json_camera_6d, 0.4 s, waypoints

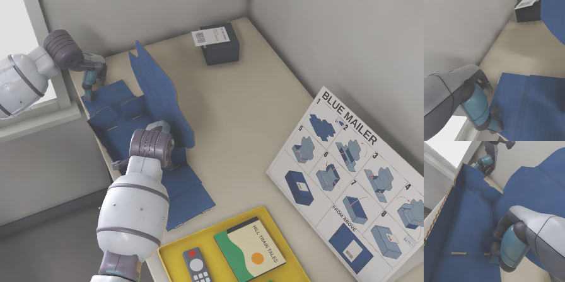R -121 40 1395, 24 51 82, -13 -82 55, 0, tips 23 40 132, 29 58 132, 9 57 78. L -365 -159 1591, -2 74 68, -21 66 -72, 29, tips 25 -23 134, 24 -92 135, 9 -54 93. Base. Camera 1141, 0 -63 -77
{"right": {"position": [-0.121, 0.040, 1.395], "rotation": [-0.962, 0.240, 0.132, -0.130, -0.823, 0.553], "gripper": 0.000, "thumb": [0.023, 0.040, 0.132], "index": [0.029, 0.058, 0.132], "middle": [0.009, 0.057, 0.078]}, "left": {"position": [-0.365, -0.159, 1.591], "rotation": [0.978, 0.157, -0.139, -0.209, 0.659, -0.722], "gripper": 0.029, "thumb": [0.025, -0.023, 0.134], "index": [0.024, -0.092, 0.135], "middle": [0.009, -0.054, 0.093]}, "base": [0.000, 0.000, 0.000]}

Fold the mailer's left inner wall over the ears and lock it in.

{"right": {"position": [-0.121, 0.048, 1.404], "rotation": [-0.962, 0.242, 0.130, -0.132, -0.822, 0.554], "gripper": 0.000, "thumb": [0.027, 0.054, 0.126], "index": [0.031, 0.046, 0.124], "middle": [0.009, 0.056, 0.079]}, "left": {"position": [-0.364, -0.157, 1.594], "rotation": [0.978, 0.159, -0.138, -0.209, 0.660, -0.721], "gripper": 0.030, "thumb": [0.024, -0.024, 0.134], "index": [0.024, -0.092, 0.135], "middle": [0.009, -0.054, 0.093]}, "base": [0.000, 0.000, 0.000]}
